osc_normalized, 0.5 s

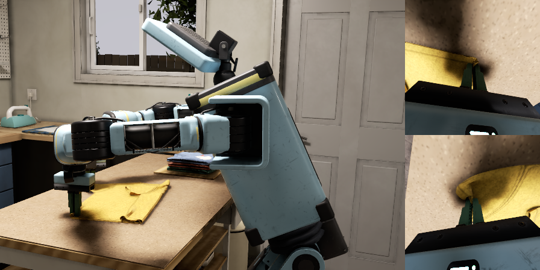R 621 -147 854, -1 1 -100, -82 -57 0, 4. L 543 131 854, 1 -1 -100, 100 4 1, 5. Base. Camera -34 1278 1291, 16 -98 -15, -99 -17 3

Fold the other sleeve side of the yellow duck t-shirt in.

[-0.024, -0.016, 0.000, 0.000, 0.000, 0.000, 0.89, -0.025, -0.001, 0.000, 0.000, 0.000, 0.000, 0.88, 0.002, 0.000, 0.000]
